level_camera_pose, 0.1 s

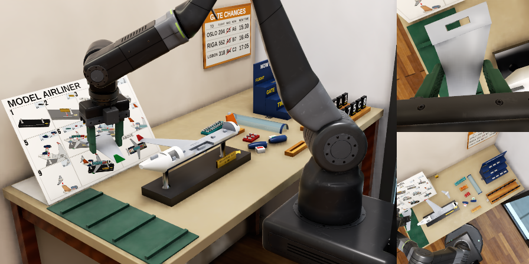R -246 429 1065, -10 98 14, 82 0 58, 59. Base. Camera 596, -1 36 93, 100 4 0
R438607516490598514582500558059 B500500500

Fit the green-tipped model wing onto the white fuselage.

R452608520490598514582500558049
